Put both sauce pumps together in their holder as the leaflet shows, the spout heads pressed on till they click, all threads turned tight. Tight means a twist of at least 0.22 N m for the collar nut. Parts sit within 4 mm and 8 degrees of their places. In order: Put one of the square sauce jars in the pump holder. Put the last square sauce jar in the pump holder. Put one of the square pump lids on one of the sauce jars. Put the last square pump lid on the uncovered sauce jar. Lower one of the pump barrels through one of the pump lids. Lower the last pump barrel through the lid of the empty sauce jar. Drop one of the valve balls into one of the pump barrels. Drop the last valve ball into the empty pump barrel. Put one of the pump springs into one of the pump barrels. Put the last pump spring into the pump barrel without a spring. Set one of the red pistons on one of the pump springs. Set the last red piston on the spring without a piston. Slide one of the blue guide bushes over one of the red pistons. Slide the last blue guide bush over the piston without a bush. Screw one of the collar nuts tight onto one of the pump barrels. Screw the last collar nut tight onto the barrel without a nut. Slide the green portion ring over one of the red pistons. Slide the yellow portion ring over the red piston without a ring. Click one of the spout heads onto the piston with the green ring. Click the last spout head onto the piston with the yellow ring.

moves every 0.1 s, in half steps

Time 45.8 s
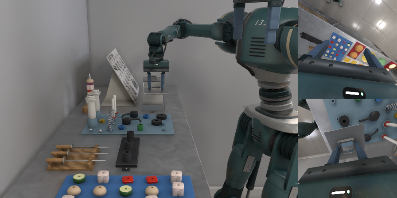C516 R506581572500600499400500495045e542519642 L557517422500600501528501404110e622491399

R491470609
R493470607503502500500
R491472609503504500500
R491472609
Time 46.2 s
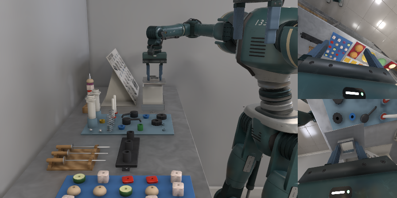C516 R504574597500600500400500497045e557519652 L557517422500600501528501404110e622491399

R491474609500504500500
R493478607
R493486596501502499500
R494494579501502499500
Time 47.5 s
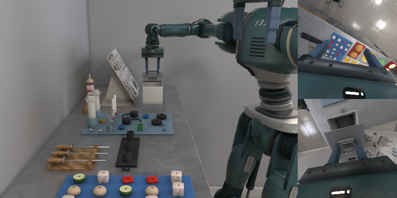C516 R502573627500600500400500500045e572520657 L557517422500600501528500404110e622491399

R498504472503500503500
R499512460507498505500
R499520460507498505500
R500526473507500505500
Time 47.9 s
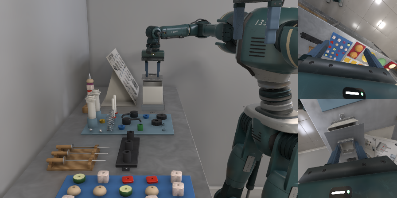C516 R501576620497600504400497499045e569520656 L557517422500600501528500404110e622491399

R501528486
R502524496503500503500
R500516497
R504508496
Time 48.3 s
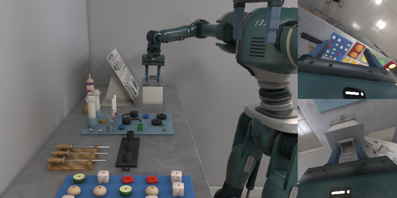C516 R501581618495600506400495500045e568520656 L557517422500600501528500404110e622491399

R509504492499500499500
R507504493497500497500
R503506497495500494500
R500506500492500491500
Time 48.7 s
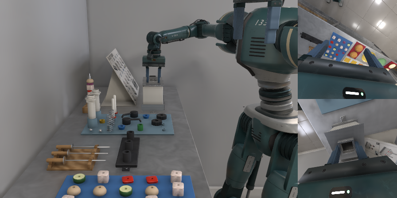C516 R502583617498600504400498500045e568520656 L557517422500600501528500404110e622491399

R499506501493500493500
R497504503496500496500
R497502503
R497500503
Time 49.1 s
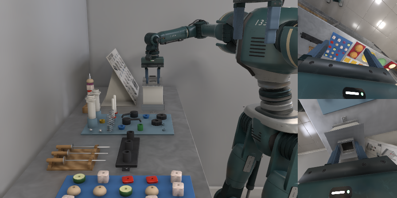C516 R502584618501600501400501500045e567520656 L557517422500600501528500404110e622491399

hold
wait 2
R500500500500500500514
hold
hold
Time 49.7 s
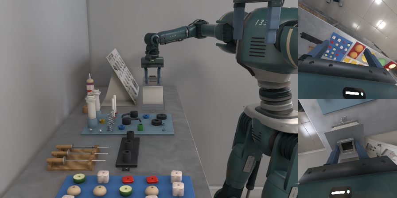C516 R502584618501600501400501500053e567520656 L557517422500600501528500404110e622491399

hold
hold
hold
R499492499
R499476499
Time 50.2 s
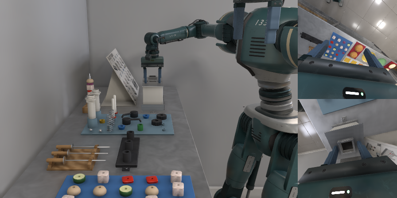C516 R502583618501600501400501500059e567520656 L557517422500600501528500404110e622491399

R488466490500496500500
R470464479503486500500
R451470464503476500500
R431476452503468500500e422488465 Le500498500
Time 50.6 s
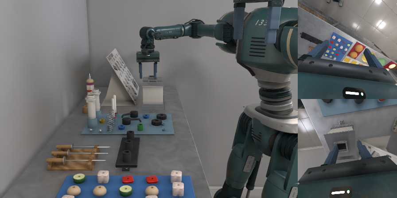C516 R494576613500600502401501488059e560520653 L557517422500600501528500404110e622491399

R422482444503464500500
R418484443504462502500
R419492441504462502500
R419492441506460503500
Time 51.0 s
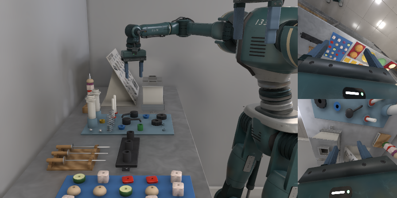C516 R477573601499600505408501461059e543517643 L557517422500600501528500404110e623491399

R419492441504460504500
R419492441503462503500e432490429
R416492441503462503500e440486425
R416494441504462504500
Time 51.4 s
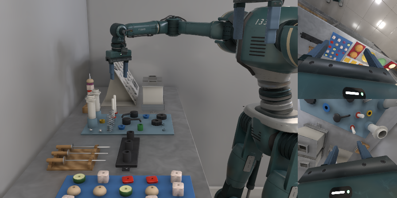C516 R463572590496600506420501440059e528515628 L557517422500600500528500404110e623491399

R416496441504462504500
R418496440501462504500
R422500444501464504500
R431506452501468504500
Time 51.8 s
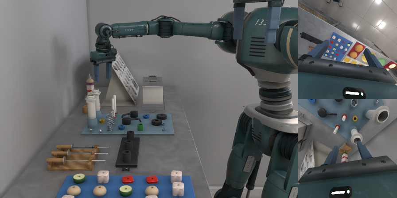C516 R446571577492600506439500421059e517515609 L557517422500600501528500404110e622491399

R448512464503474503500
R466518477503484503500
R482516489500492503500
R492508497
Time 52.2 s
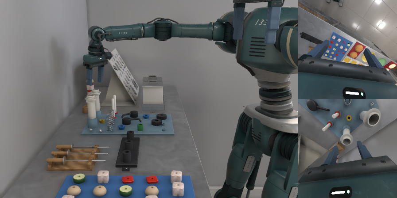C516 R438574572490599506450500413059e514517597 L557517421500600501528500404110e622491399

hold
hold
hold
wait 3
R500512503501500501487
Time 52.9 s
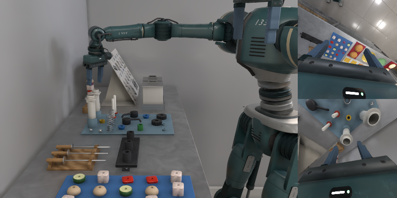C516 R438574572490599506450500413059e514518597 L557517422500600501528500404110e622491399

R501524504
R500534503
R499534501
R500532500
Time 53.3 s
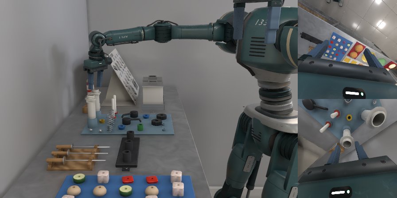C516 R438580572489599506450500413046e514520597 L557517422500600501528500404110e622491399

R500524500
R500512500
hold
hold
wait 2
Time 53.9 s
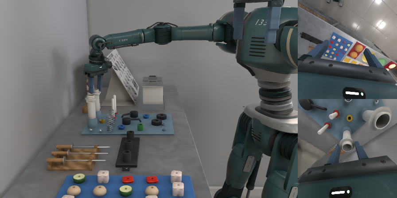C516 R438583572489599506450500413046e514522597 L557517422500600501528500404110e622491399

R500500500500500500480
hold
hold
hold
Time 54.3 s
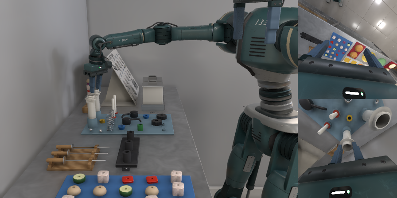C516 R438583572489599506450500413031e514522597 L557517422500600501528500404110e622491399

hold
R500500500500500500494
R500492500
R500476500
R500460500
R501448499
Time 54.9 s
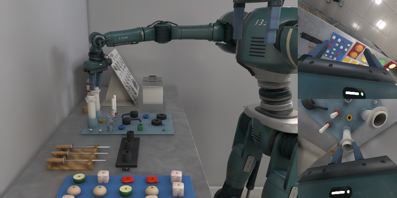C516 R438579572489599506450500413031e514520598 L557517422500600501528500404110e622491399

R501444504
R504446513
R513450535
R526454561
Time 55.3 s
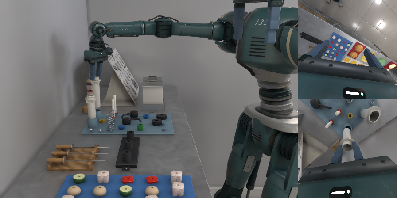C516 R439568575489599506450500413031e515515601 L557517421500600501528500404110e622491399

R540458582
R550462587
R558464587
R563466586500502497500
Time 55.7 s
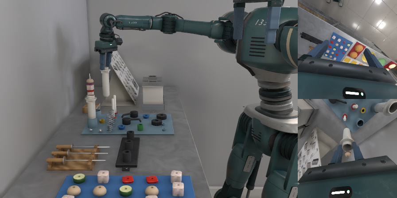C516 R448560593488599507450500413031e524511621 L557517422500600501528501404110e622491399

R569466584
R572466581
R576468580
R576470577
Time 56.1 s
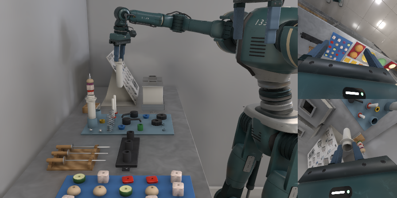C516 R463553610489599507450500414031e537511638 L557517422500600501528501404110e622491399

R577470576
R577470576
R579470577
R579472577
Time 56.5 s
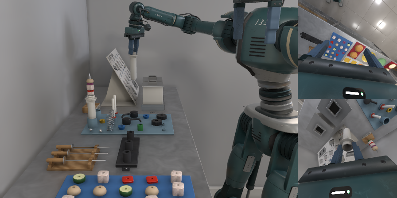C516 R479547626489599507450500414031e553514650 L557517422500600501528501404110e622491399

R577474576
R576476577
R568482571
R554496559
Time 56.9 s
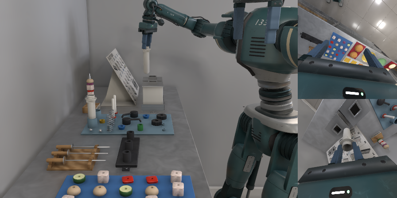C516 R495542641489599507450500414031e568519656 L557517422500600501528500404110e622491399

R536508540
R519518521
R507518507e508510500
hold
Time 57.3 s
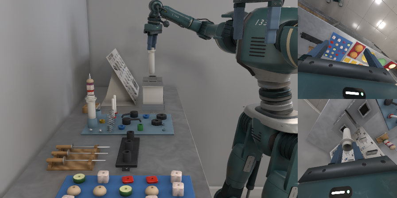C516 R500545647489599507450501414031e574522657 L557517422500600501528500404110e622491399

R500502500500498500500
hold
R500500500
hold
hold
